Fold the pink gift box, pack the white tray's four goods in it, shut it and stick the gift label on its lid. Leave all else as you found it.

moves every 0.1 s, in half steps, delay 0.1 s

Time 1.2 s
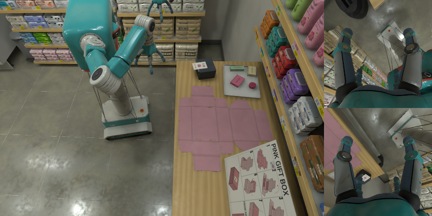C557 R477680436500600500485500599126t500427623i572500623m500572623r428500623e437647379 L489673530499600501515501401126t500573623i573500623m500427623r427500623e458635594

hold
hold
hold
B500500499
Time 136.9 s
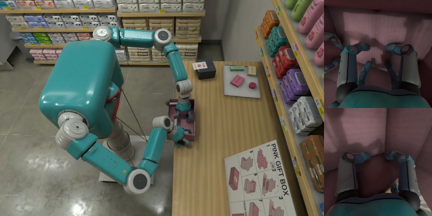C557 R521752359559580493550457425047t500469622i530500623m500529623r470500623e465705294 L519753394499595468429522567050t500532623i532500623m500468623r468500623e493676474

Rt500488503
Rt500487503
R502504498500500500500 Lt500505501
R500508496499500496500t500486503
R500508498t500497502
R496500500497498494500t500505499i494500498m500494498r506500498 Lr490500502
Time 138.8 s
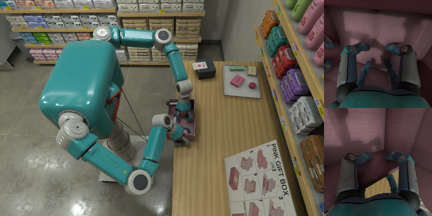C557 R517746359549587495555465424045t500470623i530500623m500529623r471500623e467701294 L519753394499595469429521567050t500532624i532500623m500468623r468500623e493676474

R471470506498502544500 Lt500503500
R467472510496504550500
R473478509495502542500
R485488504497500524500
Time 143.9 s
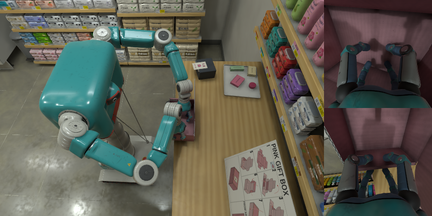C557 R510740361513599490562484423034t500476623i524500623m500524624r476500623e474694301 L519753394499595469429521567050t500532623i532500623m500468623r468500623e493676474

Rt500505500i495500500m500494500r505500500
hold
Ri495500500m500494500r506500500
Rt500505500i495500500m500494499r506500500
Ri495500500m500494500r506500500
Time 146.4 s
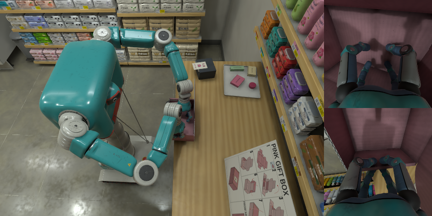C557 R510740361513599491563485423010t500487622i514500623m500511622r489500622e474695300 L519753394498595469429521567050t500532623i532500623m500468623r468500623e493676474

R499490494541494497500i470499478m501473479r527499480
R499490494543494495500
R500488496537496497500
R500488498529496498500
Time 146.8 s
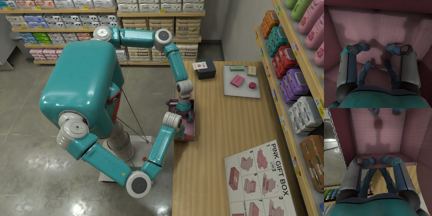C557 R510740361514597519565505424012t500485623i515500624m500511622r489500622e466699289 L519753394498595469429521567050t500532623i532500623m500468623r468500623e493676474

R500488500521496497500t500522486i469499477m501473480r527499481
Rt500522485i469499476m501474480r526499481 Lr486500503
R500488502506500499500i468499476m501474481r526499482
Ri468499476m502474481r526499482
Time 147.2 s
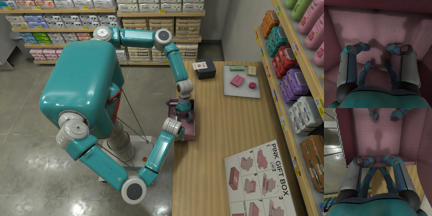C557 R510740361515595526566510426013t500485624i516500624m500511622r489500622e463700287 L519753394498595469429521567050t500532623i532500623m500468623r468500623e493676474

Ri468498476m502474481r526498482 Lt500502500
Ri468498475m502474481r526498481
Ri468498475m502474481r526498482
R500498500500500500500i468498475m502474481r526498482 Lt500501501
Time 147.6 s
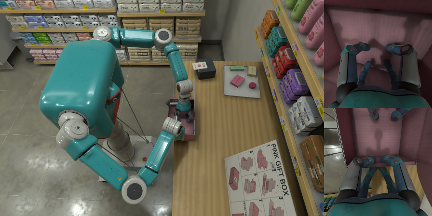C557 R510740361515595526566510425013t500485624i516500624m500511622r489500622e463700287 L519753394499595469429521567050t500532623i532500623m500468623r469500623e493676474

Ri468498475m502474481r526498482
Rt501523484i468498475m502474481r526498482 Lr485500503
Ri468498475m502474482r525497483
Rt501520487i471498479m502478485r522498485
Rt500509496i487499493m501490495r510499495
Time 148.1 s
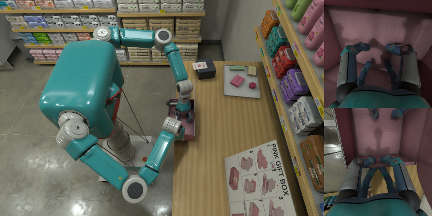C557 R510740361515596524566508425013t500485624i516500624m500511622r489500622e464700287 L519753394499595469429521567050t500532623i532500623m500468623r468500623e493676474

Rt500499500i501500500m500501500r499500500
Rt500498500i502500500m500502500r498500500
Rt500497500i503500500m500503500r497500500 Lt500501501
Rt500496499i504500499m500503499r497500499
Rt500496499i504500499m500507500r494500500
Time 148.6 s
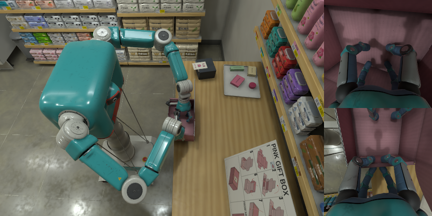C557 R510739361515595526566509426020t500481624i519500624m500514623r485500622e464700287 L519753394499595469429521567050t500532623i532500623m500468623r468500623e493676474

Rt500498499i503500499m500507500r493500500
Ri501500500m500505501r495500501
hold
hold
R500498500502500500500 Lr485500503
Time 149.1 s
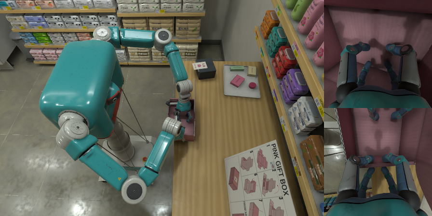C557 R510740361515595526566510426028t500479623i521500624m500521623r479500623e463700287 L519753394499595469429521567050t500532623i532500623m500468623r468500623e493676474

R500496500
R502502502488502500500
R501510504469504502500 Lt500501501
R501510504473504503500
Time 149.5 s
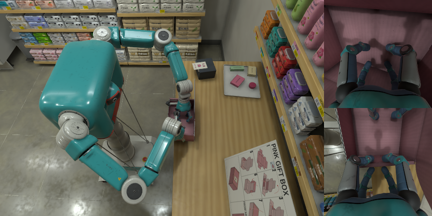C557 R510740361515597520565505424028t500479623i521500624m500521623r479500623e467698290 L519753394499595469429521567050t500532623i532500623m500468623r468500623e493676474

hold
hold
hold
hold
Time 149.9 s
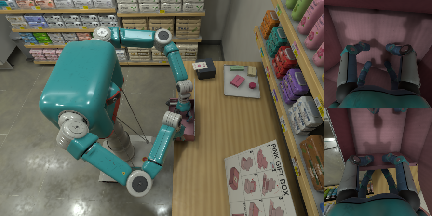C557 R510741361515598511564499423028t500479623i521500624m500521623r479500623e468698292 L519753394499595469429521567050t500531623i532500623m500468623r468500623e493676474

hold
hold
R502502500
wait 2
R500498500
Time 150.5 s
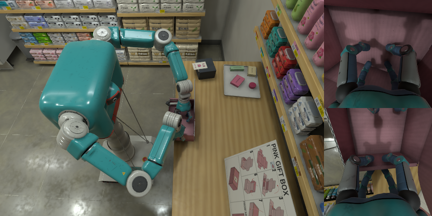C557 R510742361515598511564499423028t500479623i521500624m500521623r479500623e468698292 L519753394499595469429521567050t500531623i532500623m500468623r468500623e493676474

hold
L500498500500500500500t500502501
hold
L502502500t500500499
Lt500499499r490500501
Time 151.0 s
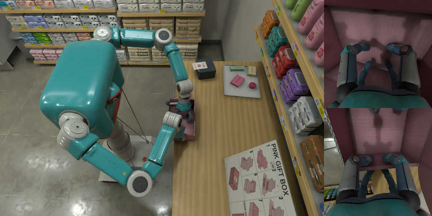C557 R510742361515598511564499423028t500479623i521500624m500521623r479500623e468698292 L519752394499595469429521567051t500533624i532500623m500468623r464500625e493676473

Lr491500500
L500498500500500500500r492500500
Lr493500500
Lr497500500
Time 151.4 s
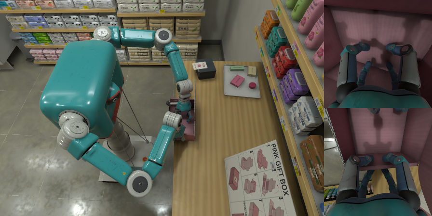C557 R510742361515598511564499423028t500479623i521500624m500521623r479500623e468698292 L519752394499595469429521567050t500532623i532500623m500468623r460500625e493675473

Lr500500501
L498498500r502500500
Lr503500500
Lr504500499
Lr506500499
L498496500r506500499
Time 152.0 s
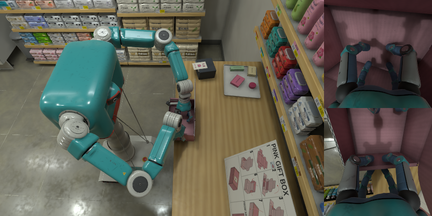C557 R510742361515598511564499423028t500479623i521500624m500521623r479500623e468698292 L519752394499595469429521567050t500532623i532500623m500468623r463500624e493675473

Rt500504500i494500499m500495500r505500500 Lt500509500i510500500m500490500r495500499
Lt500515500i515500500m500485500r488500499
Rt500504500i494500500m500495500r505500500 Lt500513500
Rt500505500i495500500m500495500r505500500 Lr492500500
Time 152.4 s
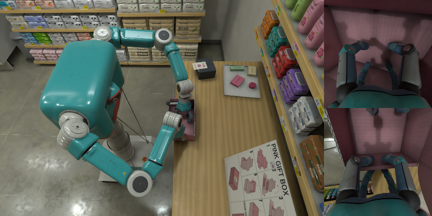C557 R510742361515598511564499423021t500482623i517500623m500517623r483500623e468698292 L519752394499595469429521567070t500542623i541500623m500459623r459500623e493675473

Ri495500500m500495500r505500500
Rt500505500i499500500m500494500r505500500
Rt500502498i494500497m500495497r505500497
Rt500506496i488500494m500489494r511500494
Rt500511493i482500489m500484489r516500490
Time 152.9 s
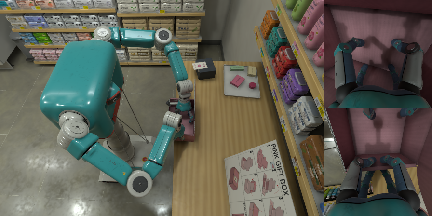C557 R510742361515598511564499423015t500485623i515500624m500514624r486500623e468698292 L519752394499595469429521567079t500546623i546500623m500454623r454500623e493675473

Ri483500490m500484491
Rt500510495i484500491 Lr499500500
hold
L498500502
L496504503498502502500
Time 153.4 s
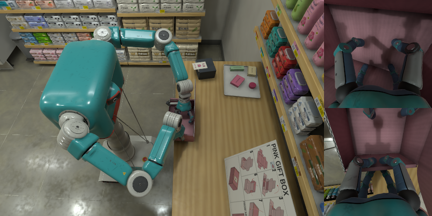C557 R510742361514598511564499423013t500486622i513500623m500513623r487500622e468698292 L519752394499595469429521567079t500546623i546500623m500454623r454500623e493675473

L494494503498504502500r498500500
L494474503
L495446505
L493424511r501500500
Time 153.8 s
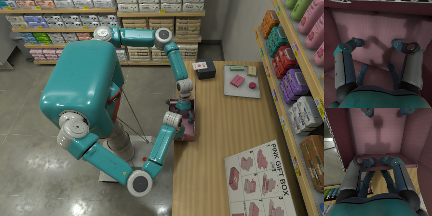C557 R510742361514598511564499423013t500486622i513500623m500513623r487500622e468698292 L518748395498595468430521568079t500546623i546500623m500454623r453500623e493672476

L487404521r501500500
L484382530
L485392542502498500500
L487428555501490504500
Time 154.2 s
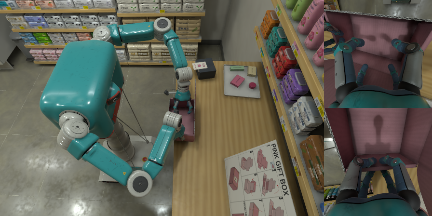C557 R510742361514598511564499423013t500486622i513500623m500513623r487500622e468698292 L516726400498595468430521568079t500546623i546500623m500454623r453500623e491659485

L489462573503472508500e480466560
L492478596508450515500e470464575
L494484612510434519500
L497490617508428519500
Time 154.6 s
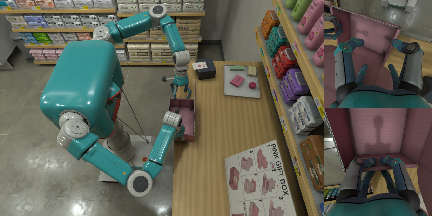C557 R510742361514598511564499423013t500486622i513500623m500513623r487500622e468698292 L515718418499596472412512546079t500546623i546500623m500454623r453500623e485651501

L502496615506430517500
L504496609504438513500
L507498602503442510500e452486560
L510500600503442510500e453486553
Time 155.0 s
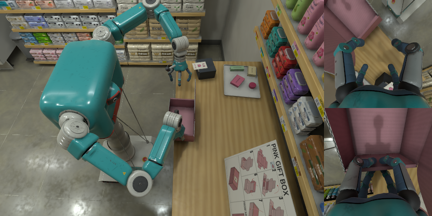C557 R510742361514598511564499423013t500486622i513500623m500513623r487500622e468698292 L516718443501597476400500498079t500546623i546500623m500454623r453500623e475649517

L512500600503442508500
L514502600501440508500
L516504599501438508500
L518508599501438508500
